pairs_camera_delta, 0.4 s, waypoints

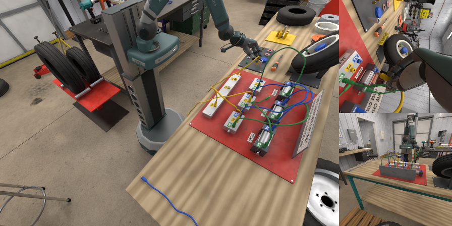R 490 -302 845, 55 84 6, 79 -54 28, 3, tips 15 34 126, 25 55 127, 7 51 127. Base. Camera 1570, -8 -62 -78

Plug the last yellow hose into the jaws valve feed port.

position x=+56 y=+58 z=+40 rotation rx=-10.2 ry=+0.6 rz=-4.3 grip=-3 thumb thumb_x=+0 thumb_y=+12 thumb_z=-3 index index_x=-2 index_y=-6 index_z=-2 middle middle_x=-1 middle_y=-7 middle_z=-4 | base forward=+0 left=+0 turn_left=+0.0
